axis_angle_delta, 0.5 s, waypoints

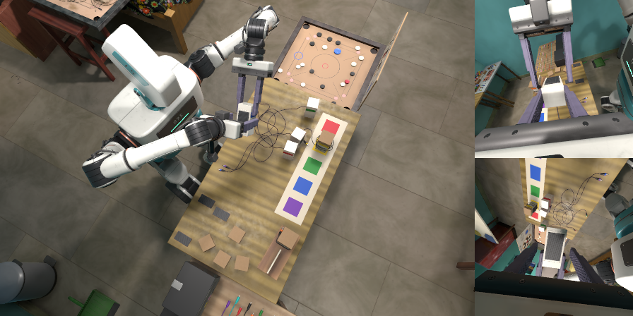R 380 113 437, 0 65 -76, -92 -29 -25, 84. L 369 152 433, 38 -70 -61, -93 -28 -25, 48. Base. Camera 719 -214 1416, -26 20 -95, 77 64 -7

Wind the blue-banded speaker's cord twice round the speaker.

right position: 0.0 -6.0 2.4; rotation: 0.99 -0.12 0.07 6.1
left position: -0.1 -0.1 0.4; rotation: -0.98 0.20 -0.05 0.7; gripper: 3.8
base: 0.0 0.0 0.0
